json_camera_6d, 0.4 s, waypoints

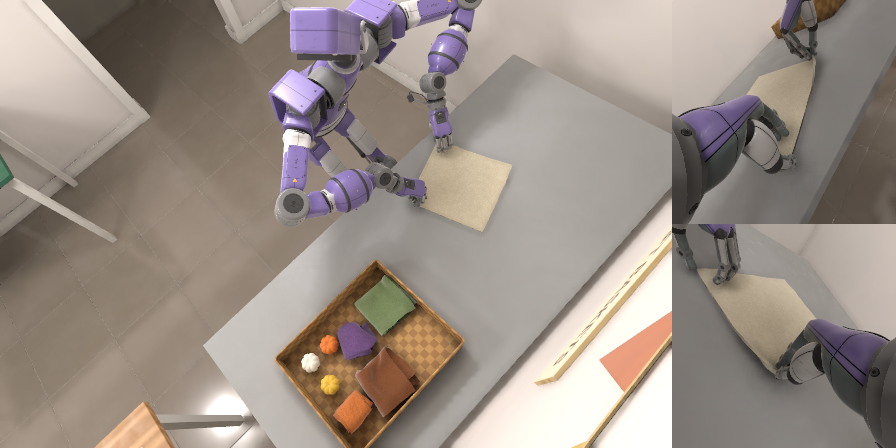R 269 -91 1425, 19 41 89, 98 -9 -16, 0, tips 14 41 125, 20 54 127, 3 54 127, -13 47 122. L 373 -294 1510, 20 47 86, -20 -84 51, 32, tips 16 -25 124, 21 -72 125, 4 -73 125, -12 -71 122. Base. Camera 1311, -19 -41 -89
{"right": {"position": [0.269, -0.091, 1.425], "rotation": [-0.015, -0.907, 0.421, 0.982, -0.092, -0.165], "gripper": 0.000, "thumb": [0.014, 0.041, 0.125], "index": [0.020, 0.054, 0.127], "middle": [0.003, 0.054, 0.127], "ring": [-0.013, 0.047, 0.122]}, "left": {"position": [0.373, -0.294, 1.510], "rotation": [-0.959, 0.271, 0.080, -0.195, -0.839, 0.507], "gripper": 0.032, "thumb": [0.016, -0.025, 0.124], "index": [0.021, -0.072, 0.125], "middle": [0.004, -0.073, 0.125], "ring": [-0.012, -0.071, 0.122]}, "base": [0.000, 0.000, 0.000]}

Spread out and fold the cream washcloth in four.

{"right": {"position": [0.269, -0.091, 1.425], "rotation": [-0.014, -0.906, 0.424, 0.981, -0.094, -0.170], "gripper": 0.000, "thumb": [0.018, 0.064, 0.114], "index": [0.020, 0.037, 0.120], "middle": [0.004, 0.046, 0.123], "ring": [-0.013, 0.047, 0.122]}, "left": {"position": [0.374, -0.291, 1.510], "rotation": [-0.958, 0.274, 0.085, -0.191, -0.829, 0.525], "gripper": 0.003, "thumb": [0.016, -0.045, 0.118], "index": [0.020, -0.059, 0.122], "middle": [0.004, -0.064, 0.123], "ring": [-0.012, -0.065, 0.122]}, "base": [0.000, 0.000, 0.000]}
